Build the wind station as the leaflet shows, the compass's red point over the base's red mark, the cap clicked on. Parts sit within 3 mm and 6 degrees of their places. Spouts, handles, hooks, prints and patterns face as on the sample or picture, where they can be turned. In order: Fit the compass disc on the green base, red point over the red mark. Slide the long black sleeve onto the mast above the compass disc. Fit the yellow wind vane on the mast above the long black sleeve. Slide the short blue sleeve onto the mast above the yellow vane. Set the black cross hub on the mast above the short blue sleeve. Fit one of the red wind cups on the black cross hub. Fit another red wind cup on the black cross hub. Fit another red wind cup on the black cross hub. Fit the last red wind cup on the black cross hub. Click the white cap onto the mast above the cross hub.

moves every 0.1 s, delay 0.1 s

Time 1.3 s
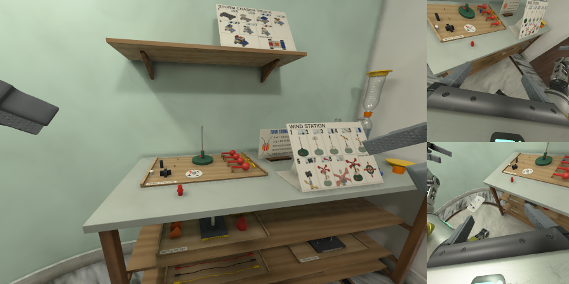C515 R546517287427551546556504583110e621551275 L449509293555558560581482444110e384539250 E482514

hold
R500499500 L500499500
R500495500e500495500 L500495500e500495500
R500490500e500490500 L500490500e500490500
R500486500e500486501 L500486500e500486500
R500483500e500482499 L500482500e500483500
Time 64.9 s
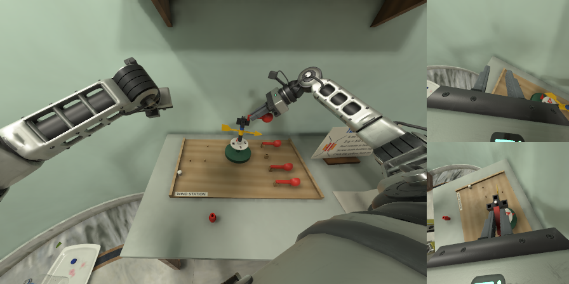C543 R537583370430570512517500599011e603560298 L451566359479565574596500527035e412547269 E474543

R499511500
R499512500
R500513500
R499513500
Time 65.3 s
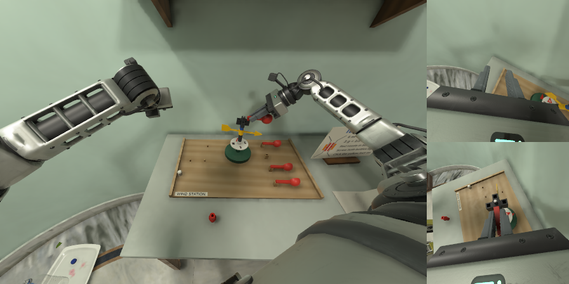C543 R537584370430570513517499599011e603561298 L451566359479564574596500527035e412547269 E474543

R499513500
R499514500
R499514500
R500501501500500500500
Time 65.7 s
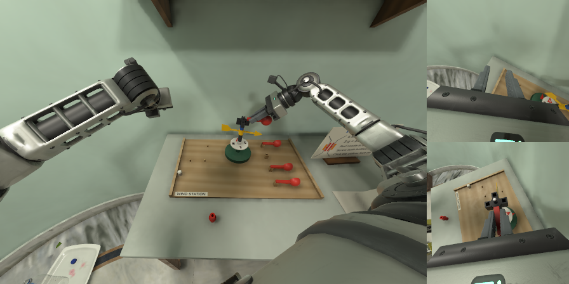C543 R537586370429569513517499599011e603561298 L451566359479564574596500527035e412547270 E474543

R500501501499500498500
R499501501499500498500
hold
hold
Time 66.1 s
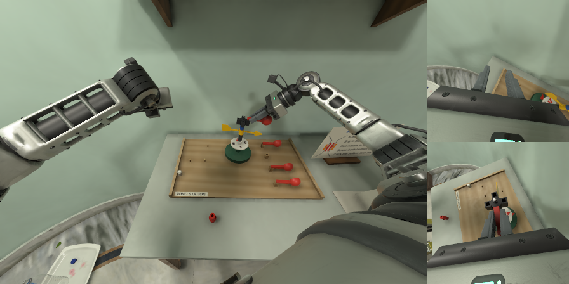C543 R537585370430570512517500599011e603561298 L451566359479565573596500527035e412547269 E474543

hold
R500502500500500500517
R500502500499500499500
hold
hold
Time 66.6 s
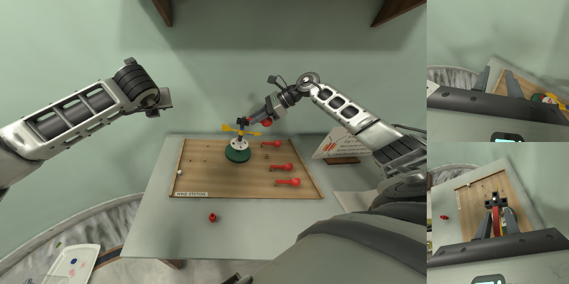C543 R537586370431571512517500599028e603561298 L451566359479565573596500527035e412547269 E474543

hold
R501492499
R502482500
R505478511500500499500
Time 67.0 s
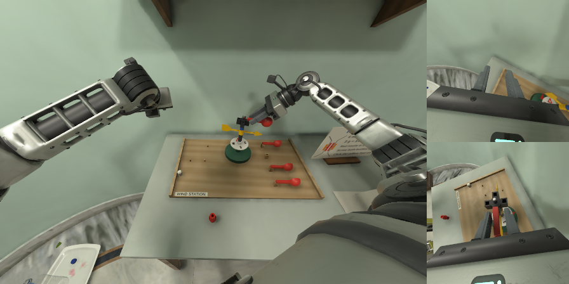C543 R537584369431571511517500599028e603559298 L451566359479565573596500527035e412547269 E474543

R510481525500499497500
R516498531499498495500
R522521529499497492500
R526538520499496491500
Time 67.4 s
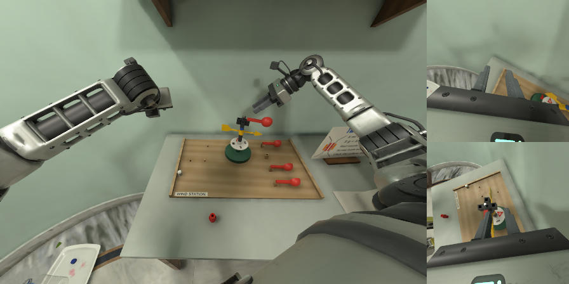C543 R543580380434575509515500599028e594558308 L451566359479565573596500527035e412547269 E474543

R527545511499496490500
R527547504499496490500
R527548499500496490500
R527548497500496490500
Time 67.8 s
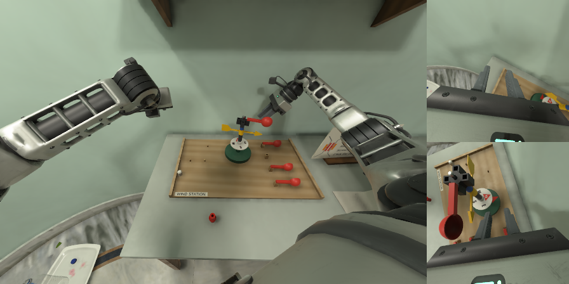C543 R555599384445584504508500600028e591560310 L451566359479565573596500527035e412547269 E474543

R526547496500497491500
R522540497500497492500
R518532497500498494500
R511521498500499496500
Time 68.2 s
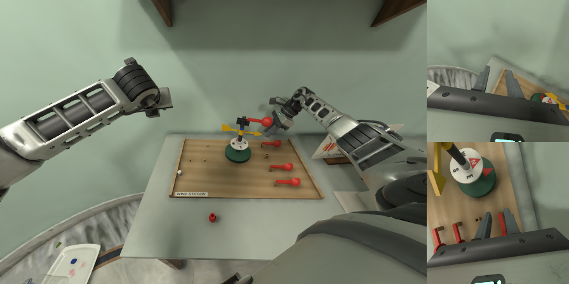C543 R565618383456590501503500600028e589563310 L451566359479565573596500527035e412547269 E474543

R507512499500499497500
R502505500
R500501500
hold
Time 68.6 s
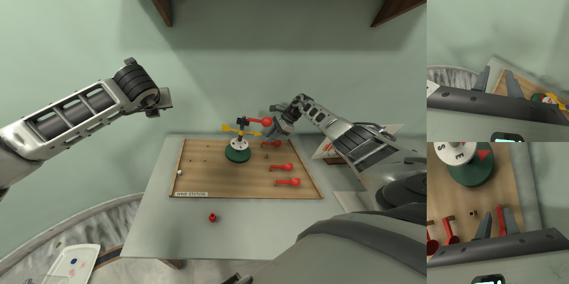C543 R568623382459591501502500600028e589564310 L451566359479565573596500527035e412547269 E474543

hold
hold
R500507501
R500513501
R500515500
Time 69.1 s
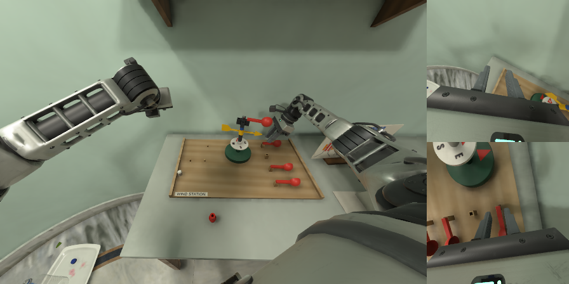C543 R568625382459591501502500600028e587564311 L451566359479565573596500527035e412547269 E474543

R500514500
R500513500
R500509501
R500504500
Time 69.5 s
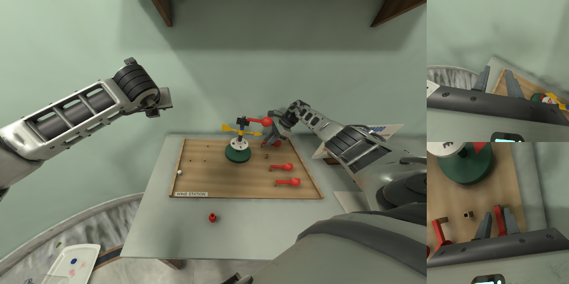C543 R568631382459591501502500600028e585566312 L451566359479565573596500527035e412547269 E474543

hold
R500500500499500500500
hold
hold
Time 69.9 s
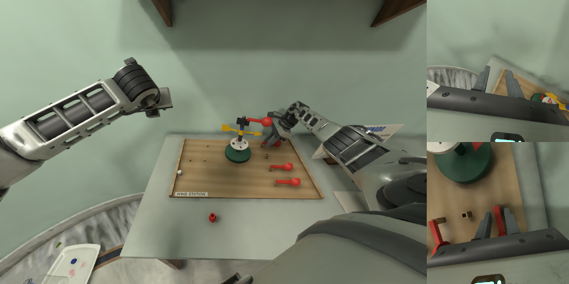C543 R568631383459591500502501600028e584566312 L451566359479565573596500527035e412547269 E474543

R501500500500500500472
hold
R500500500
hold
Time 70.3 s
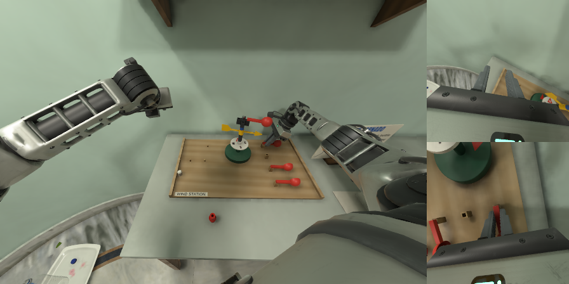C543 R568631382459591500502501600011e584566312 L451566359479565573596500527035e412547269 E474543

R500498500
R500490500
R500479500
R499467499500502500500
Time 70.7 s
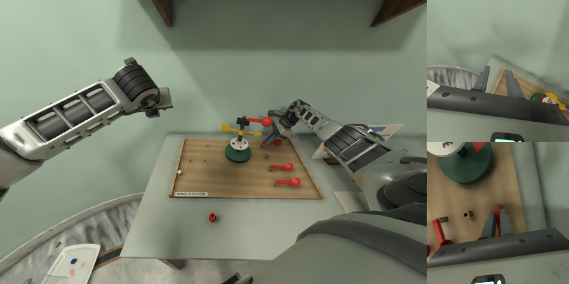C543 R568627383459591500502500600011e586564311 L451566359479565573596500527035e412547269 E474543

R499457498500504500500
R498453496500510500500e524489486
R497453493500515500500
R497453492500517500500
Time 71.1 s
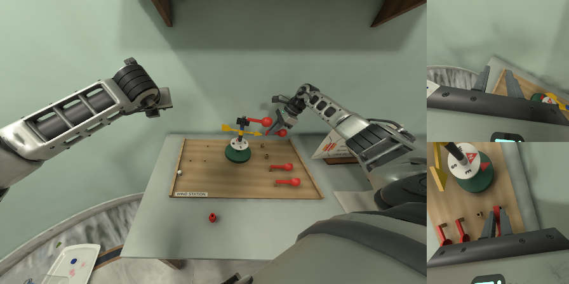C543 R567607381461592507516500599011e597559305 L451566359479565573596500527035e412547269 E474543

R496453492499518500500
R496454492499518500500
R496454493500518500500
R496454493500518500500
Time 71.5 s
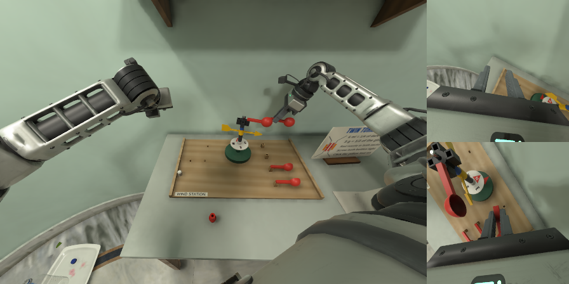C543 R566586377464592517542500591011e606550300 L451566359479565573596500527035e412547269 E474543

R495456492499518500500
R494460492499518500500
R493466493499519500500
R491473493500519500500
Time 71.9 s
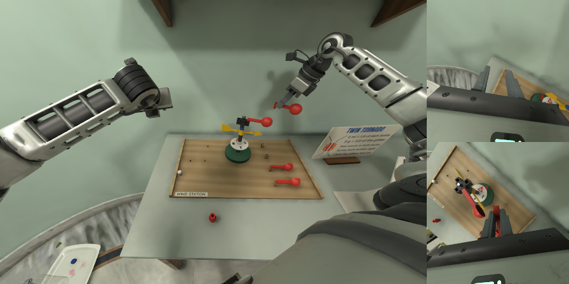C543 R563569374471592526566500575011e608544299 L451566359479565573596500527035e412547269 E474543

R488479492500518500500
R486486492499518500500
R484493493499518500500
R481500493499518500500
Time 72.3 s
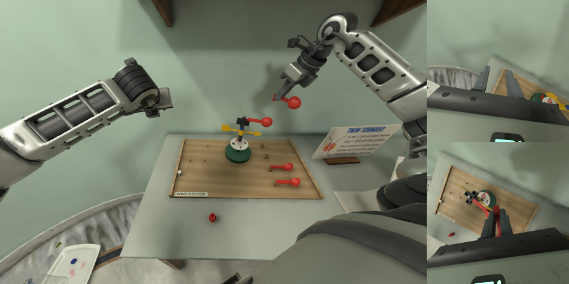C543 R557562370479592532584500554011e606544301 L451566359479565573596500527035e412547269 E474543

R479505492499518500500
R477511492500518500500
R476516492500518500500
R475518492499518500500
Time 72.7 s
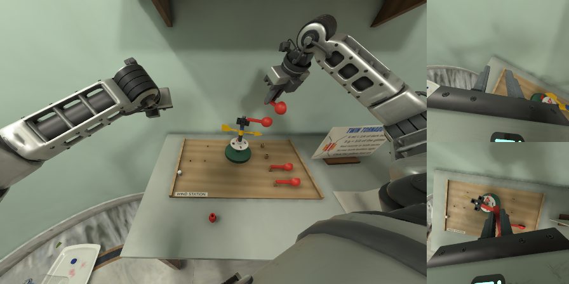C543 R547566367489592536596500529011e602549305 L451566359479565573596500527035e412547269 E474543

R475518492499518500500
R475518492500519500500
R475518492500518500500e481510513
R477517492499516500500e483504512
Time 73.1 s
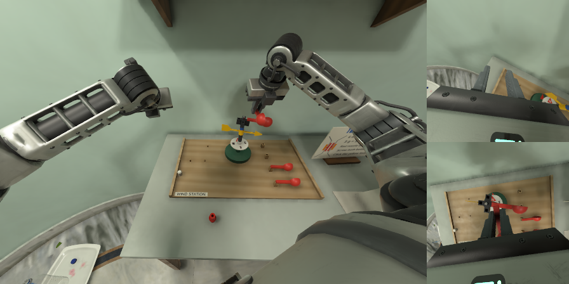C543 R536574363499593538600500501011e593554311 L451566359479565573596500527035e412547269 E474543

R480514493499515501500e484501511 L500500500
R486510495500511501500e490500507
R492506498500506500500e493499505
R496503499e499497502
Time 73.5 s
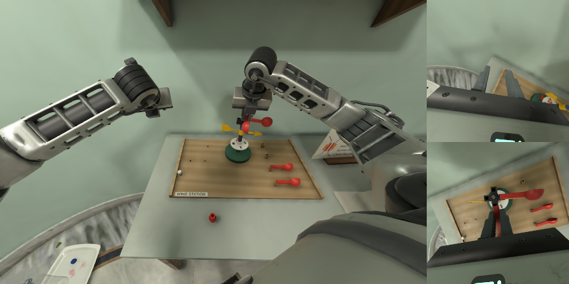C543 R529579361505593537599501485011e588555314 L451566359479565573596500527035e412547269 E474543

R499502499500501500500e500496501
Re501497500
R500500500
hold
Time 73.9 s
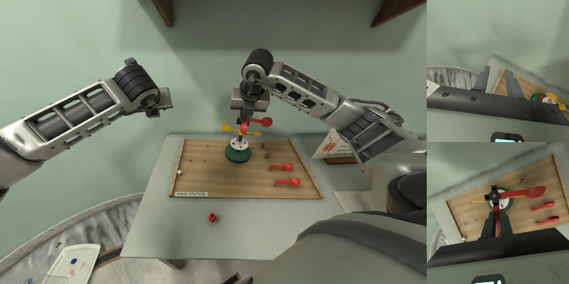C543 R529579361505593537599501484011e588553315 L451566359479565573596500527035e412547269 E474543

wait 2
R500500501499501500500
R500501503499503500500
R499502504500505500500
R499502504501505500500
